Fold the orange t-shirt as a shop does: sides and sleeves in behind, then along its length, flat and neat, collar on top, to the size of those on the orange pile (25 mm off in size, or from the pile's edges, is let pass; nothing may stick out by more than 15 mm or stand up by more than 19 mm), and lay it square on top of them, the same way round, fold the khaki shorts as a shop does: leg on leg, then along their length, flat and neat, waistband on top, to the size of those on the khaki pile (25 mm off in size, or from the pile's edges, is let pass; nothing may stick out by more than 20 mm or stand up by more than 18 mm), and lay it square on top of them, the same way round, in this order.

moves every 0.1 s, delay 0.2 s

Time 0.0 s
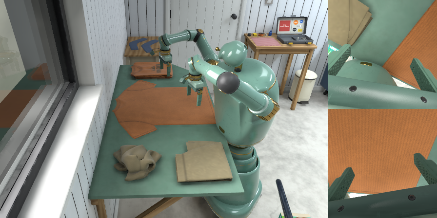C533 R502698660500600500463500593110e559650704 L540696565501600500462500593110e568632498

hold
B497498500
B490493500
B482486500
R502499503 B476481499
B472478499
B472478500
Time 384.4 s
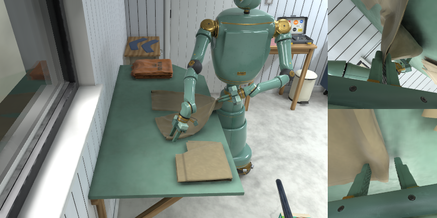C533 R511756556458590486531499405044e547674627 L585725610406534498521554419003e700696644

hold
R500500500
hold
R499501500500500500494
R499501501
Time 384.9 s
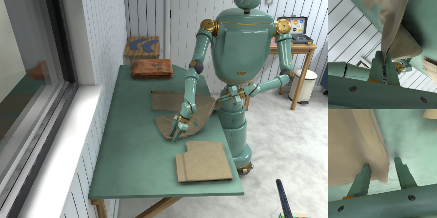C533 R511757556458590486531499405044e549674626 L585725610406534498521554419003e700696644

R500500502500499500496
R499501503
R498501503500500500493
R499501503
R500501503500500500497
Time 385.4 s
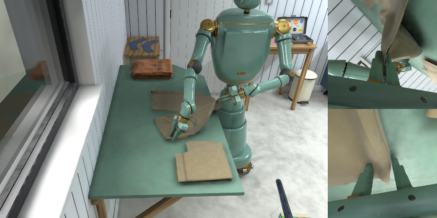C533 R510757557458590486531499405027e547674628 L585725610406534498521554419003e700696644

R499501504
R498502503500500500496
R499502503
R499501503500500500496
R499501504
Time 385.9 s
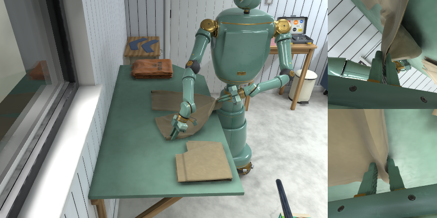C533 R510757558458590486531500405020e544675629 L585725611406534498521554419003e700696644

R499501504500500499495
R499502504
R499502503500500500497
R499501504
R499501503500500500497
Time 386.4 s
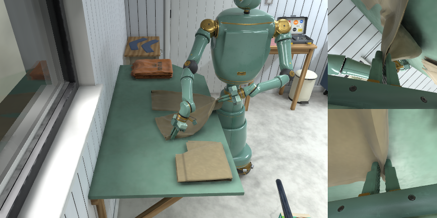C533 R510757559458590486531500405006e541677632 L585725610406534498521554419003e700696644

R499502503
R499502504
R498501504
R498501504
hold
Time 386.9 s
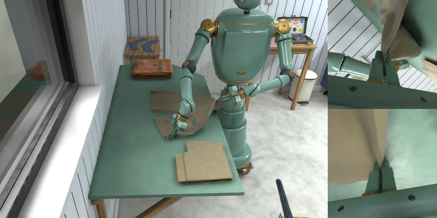C533 R509757560458590485531499405004e539677633 L585725610406534498521554419003e700696644

R500502502
hold
hold
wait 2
R498496503500501500500 L501499501498501500500
R496489505500502499500 L501498502496501500500
